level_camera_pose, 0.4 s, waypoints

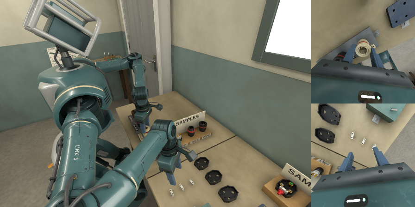R 35 518 335, 16 98 -7, -41 0 -91, 60. L -93 523 606, 0 100 0, -34 0 -94, 43. Base. Camera 598, -4 53 85, 100 8 0
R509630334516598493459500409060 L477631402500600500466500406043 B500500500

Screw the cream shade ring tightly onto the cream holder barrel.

L477631401500600500409500458038
